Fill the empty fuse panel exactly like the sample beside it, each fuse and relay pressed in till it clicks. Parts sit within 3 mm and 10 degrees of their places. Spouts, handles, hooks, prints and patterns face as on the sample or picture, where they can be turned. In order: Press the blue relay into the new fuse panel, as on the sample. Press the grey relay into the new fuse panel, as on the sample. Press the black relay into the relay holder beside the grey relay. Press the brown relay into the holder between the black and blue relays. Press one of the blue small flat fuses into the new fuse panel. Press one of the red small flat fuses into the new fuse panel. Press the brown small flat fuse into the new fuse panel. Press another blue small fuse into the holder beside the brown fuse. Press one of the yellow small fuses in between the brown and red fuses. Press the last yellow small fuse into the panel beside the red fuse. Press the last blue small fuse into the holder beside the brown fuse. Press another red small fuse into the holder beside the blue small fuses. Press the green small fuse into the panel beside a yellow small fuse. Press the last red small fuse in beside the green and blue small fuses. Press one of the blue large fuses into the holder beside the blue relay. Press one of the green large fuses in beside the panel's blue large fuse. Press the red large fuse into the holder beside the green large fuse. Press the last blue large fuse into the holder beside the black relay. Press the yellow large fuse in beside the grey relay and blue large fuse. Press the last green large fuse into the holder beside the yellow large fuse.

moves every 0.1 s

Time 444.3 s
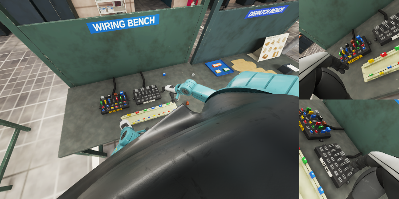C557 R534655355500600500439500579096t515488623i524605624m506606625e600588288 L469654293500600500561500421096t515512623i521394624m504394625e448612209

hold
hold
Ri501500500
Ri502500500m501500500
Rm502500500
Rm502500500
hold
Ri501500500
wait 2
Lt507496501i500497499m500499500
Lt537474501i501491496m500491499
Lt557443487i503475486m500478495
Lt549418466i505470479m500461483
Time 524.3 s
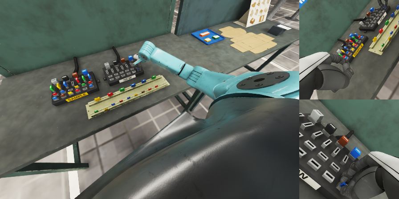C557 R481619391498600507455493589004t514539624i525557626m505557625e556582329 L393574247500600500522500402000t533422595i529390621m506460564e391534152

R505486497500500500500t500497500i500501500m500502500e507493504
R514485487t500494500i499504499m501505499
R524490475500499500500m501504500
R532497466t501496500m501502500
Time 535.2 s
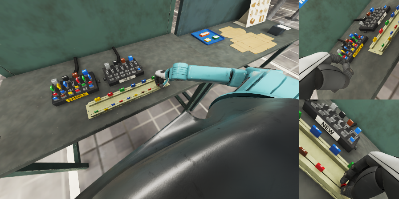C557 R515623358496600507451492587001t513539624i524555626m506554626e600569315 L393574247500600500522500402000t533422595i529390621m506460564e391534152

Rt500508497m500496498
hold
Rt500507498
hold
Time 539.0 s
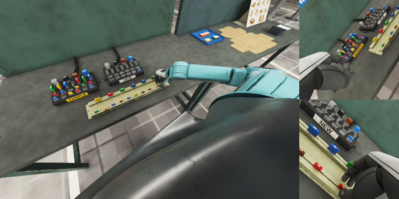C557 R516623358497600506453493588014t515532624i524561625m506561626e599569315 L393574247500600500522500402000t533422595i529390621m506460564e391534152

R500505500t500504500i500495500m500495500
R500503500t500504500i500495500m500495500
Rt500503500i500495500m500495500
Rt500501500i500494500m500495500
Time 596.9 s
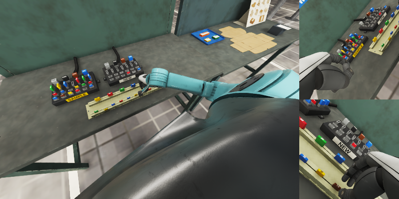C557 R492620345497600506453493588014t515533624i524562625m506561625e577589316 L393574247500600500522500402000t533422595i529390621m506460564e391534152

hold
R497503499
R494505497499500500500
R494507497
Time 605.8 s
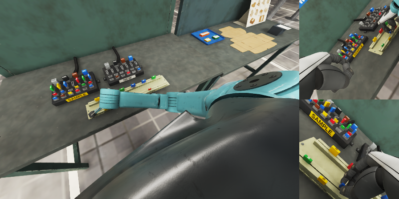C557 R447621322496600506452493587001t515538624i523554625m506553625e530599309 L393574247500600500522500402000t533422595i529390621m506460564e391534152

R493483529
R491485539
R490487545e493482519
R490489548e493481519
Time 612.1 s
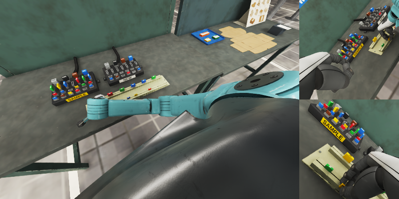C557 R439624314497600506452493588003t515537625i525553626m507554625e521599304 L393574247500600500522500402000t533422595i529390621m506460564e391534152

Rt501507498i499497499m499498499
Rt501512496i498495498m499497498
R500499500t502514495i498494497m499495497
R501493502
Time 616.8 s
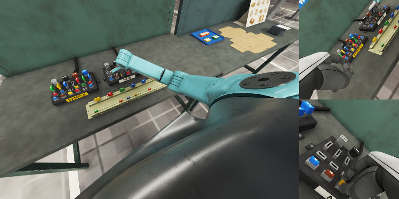C557 R455619377497600509456491590000t519542623i525555626m506549623e534586326 L393574247500600500522500402000t533422595i529390621m506460564e391534152

hold
hold
R499508499t500515494i497490496m500495497
R499504499t501500500i500499500m501500500
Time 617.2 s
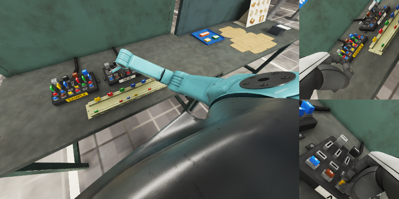C557 R455619377498600508456491590000t519542623i525556627m506549623e534586326 L393574247500600500522500402000t533422595i529390621m506460564e391534152

R499502499t500499500i500501500m500501500
R498499499t500498500i500501500m500502500
R499491498t499498500i499502500m500502500
R501483496t499498500i499502500m500503500
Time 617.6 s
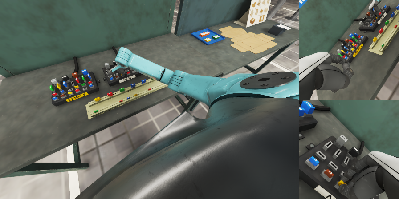C557 R456617376499600508456493590002t519539623i525559627m506552624e535585326 L393574247500600500522500402000t533422595i529390621m506460564e391534152

R508480485t498494500i500508499m500509500
R519486472500499500500t497494501i500505499m500510501
R527497463499498500500i500502499m500507502e532511495
R530504459e536512491
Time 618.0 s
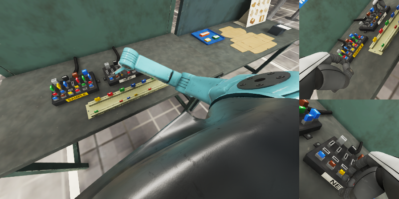C557 R464613364498600507455492589015t516533624i524563626m506562625e543588325 L393574247500600500522500402000t533422595i529390621m506460564e391534152

R531510456499499500500t499499500i499498499e537513487
R531512456499499500500
R529513459499499500500i500499500
R525513464499499500500
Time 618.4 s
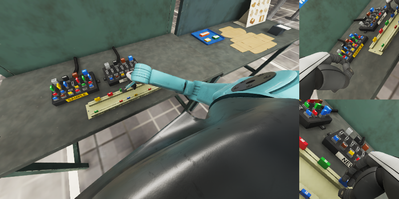C557 R477618346497600507453492588014t516532624i524562625m506562625e558593319 L393574247500600500522500402000t533422595i529390621m506460564e391534152

R519511473499499500500
R512507483
R506503492t499500500
hold
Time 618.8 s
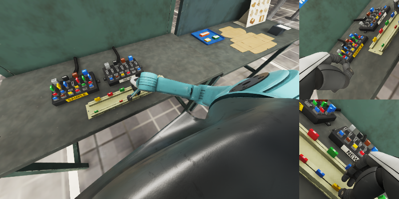C557 R481620340497600506453493588014t515532624i524561625m506562625e565595315 L393574247500600500522500402000t533422595i529390621m506460564e391534152

R500501500
hold
hold
R497502498500499500500
R495505497499498500500
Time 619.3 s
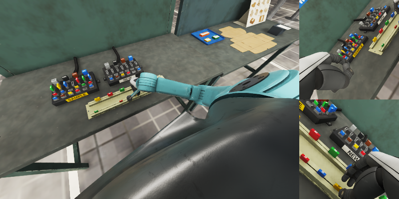C557 R480621339497600506452493587014t515532624i524561625m506562625e565595315 L393574247500600500522500402000t533422595i529390621m506460564e391534152

R495508497
R497509498t500502500i500497500m500497500
R498507499t500504500i500495500m500495500
R499505500i500494500m500495500
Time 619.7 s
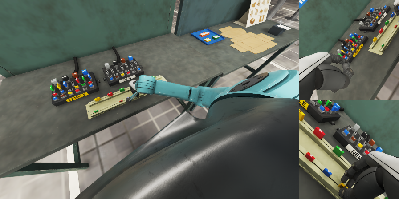C557 R479624338497600505451494587008t515535624i524558626m506558626e564596314 L393574247500600500522500402000t533422595i529390621m506460564e391534152

Rt500504501i500494500m500494500
Rt500503501i500494500m500495500
Rt500505500i500495500m500494500
Rt500504499i499498499m500498499
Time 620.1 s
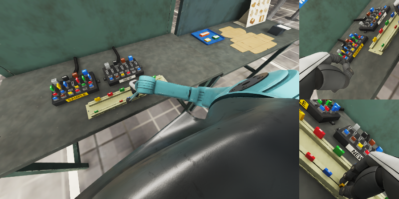C557 R479624339497600505451494587002t515536625i525554627m506554627e564596314 L393574247500600500522500402000t533422595i529390621m506460564e391534152

Rt501509496i498496497m500497497
R501500500t502514494i498494497m500495496
R500492502
R498484506i498493497m499494497
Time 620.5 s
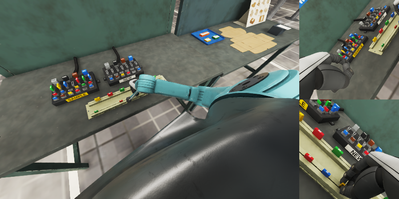C557 R479622339497600505451494587001t515538624i524554626m507554625e564596314 L393574247500600500522500402000t533422595i529390621m506460564e391534152

R492480519i498492497e489491514
R487480533e484488519
R483482543e480487519
R481484547501501500500e477487518
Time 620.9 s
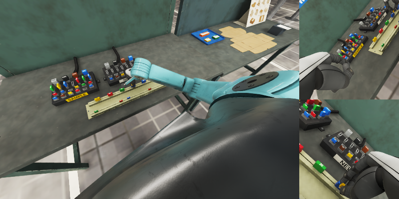C557 R473614354497600505451494587001t515538624i524553625m506554625e557591321 L393574247500600500522500402000t533422595i529390621m506460564e391534152

R481486549
R481489549
R481493550
R481497550
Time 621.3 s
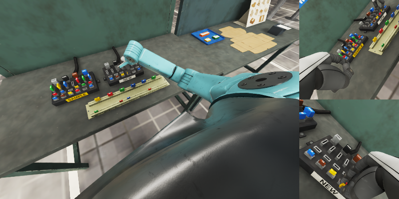C557 R465610375497600506452494587001t515538624i524553625m506554625e546585328 L393574247500600500522500402000t533422595i529390621m506460564e391534152

R482503545501501501500
R485509537
R491514523
R497516509
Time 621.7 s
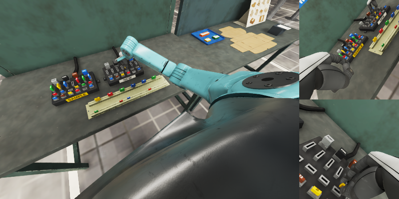C557 R459614388497600506453493588001t515538624i524553625m506554625e536580330 L393574247500600500522500402000t533422595i529390621m506460564e391534152

R499511502
R500504500
hold
hold
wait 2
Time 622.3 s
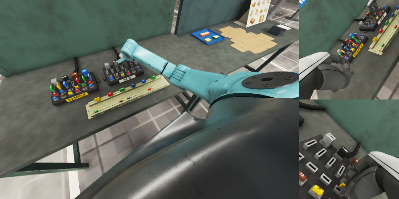C557 R459616389496600506453493588001t515538624i524553625m506554625e536581329 L393574247500600500522500402000t533422595i529390621m506460564e391534152

R500501500501501499500
R500503500501502498500
R500504500
R500504500
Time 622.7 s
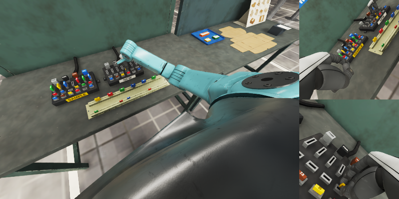C557 R459617389498600507454493589001t515538624i524553625m506554625e535581329 L393574247500600500522500402000t533422595i529390621m506460564e391534152

R500505500
R501505499
R501505499
hold
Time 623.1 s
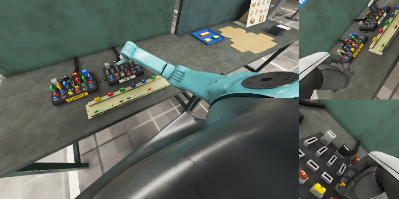C557 R459618389498600508454492589000t515538624i524553625m506554625e535582329 L393574247500600500522500402000t533422595i529390621m506460564e391534152

hold
R501507500t501516495i498491497m500493497
R502511499t503526489i496486494m499488494
R502515499t504531485i495484492m499485492
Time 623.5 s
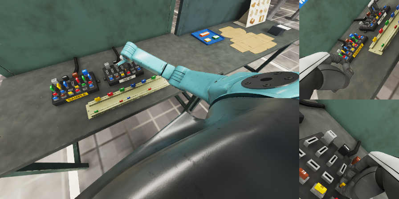C557 R459619389497600508454491588000t515539624i523553626m505554625e536582329 L393574247500600500522500402000t533422595i529390621m506460564e391535152

R503517499i495483492
R504517499t505531485m500485492
hold
R503514499i493487493
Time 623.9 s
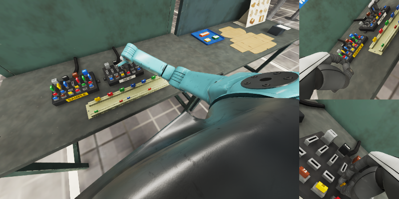C557 R459619389497600509454491588000t515540624i528551625m506553624e536583329 L393574247500600500522500402000t533422595i529390621m506460564e391535152

hold
Rt503523489i495489495m499489494
R504509500t501508497i504493498m500496498
R504504499t501500500i507497499m500501500
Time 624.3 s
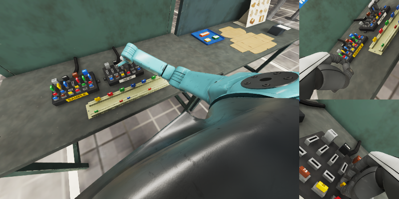C557 R460619389498600508454491588000t515539624i526554626m506554624e536583329 L393574247500600500522500402000t533422595i529390621m506460564e391534152

R503501500t500499500i503498499m500501500
R502499500t500499500i501501499m500501500
R501491499t499498499i500501499m500502500
R502483496t499495500i501506499m500505500
